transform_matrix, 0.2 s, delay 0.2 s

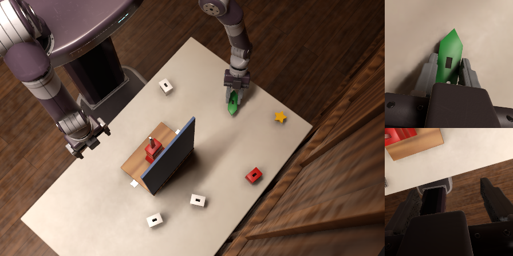R 359 -247 356, 0 0 -100, 0 -100 0, 94. L 490 270 44, 37 -43 -82, -76 -65 0, 35. Base. Camera 775 -249 1487, -21 21 -96, 69 72 1
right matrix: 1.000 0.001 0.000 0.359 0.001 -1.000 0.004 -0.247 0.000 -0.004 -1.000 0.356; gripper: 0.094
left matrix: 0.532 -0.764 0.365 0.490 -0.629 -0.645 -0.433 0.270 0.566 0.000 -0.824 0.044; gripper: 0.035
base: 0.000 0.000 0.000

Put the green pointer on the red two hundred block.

left matrix: 0.455 -0.834 0.313 0.476 -0.682 -0.552 -0.480 0.230 0.573 0.005 -0.820 0.133; gripper: 0.029
